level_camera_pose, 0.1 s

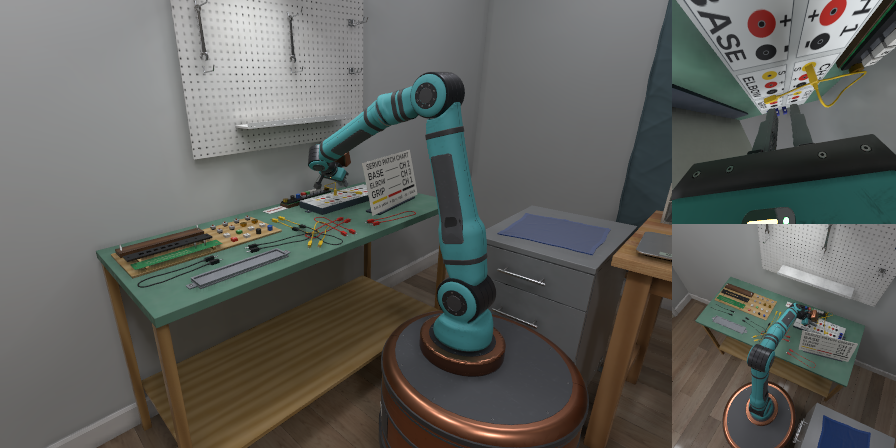R 22 408 1641, 41 62 66, -81 -9 59, 19. Base. Camera 1252, -1 34 94, 100 2 0
R506602660541562566419491559019 B500500500

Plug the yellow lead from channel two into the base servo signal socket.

R509601661553564555434489575019
